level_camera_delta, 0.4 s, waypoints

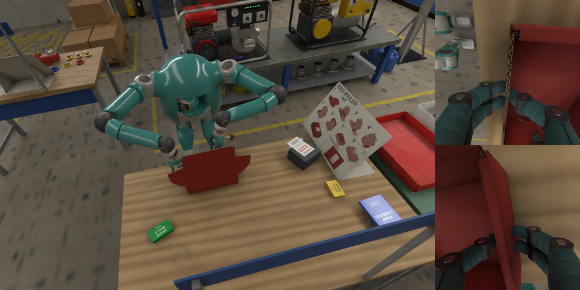R -235 966 698, 18 98 1, -98 18 -10, 17, tips 0 -19 145, 12 14 145, -12 17 146. L -90 950 808, -24 97 -8, 23 -2 -97, 0, tips 0 6 142, 12 -8 145, -12 -8 144. Base. Camera 1812, -6 73 68, 100 8 0

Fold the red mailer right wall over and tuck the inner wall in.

R506515501498500514502t500498500i500500500m500500500 L501511500501500500500t500484491i500515494m500513494 B500500500
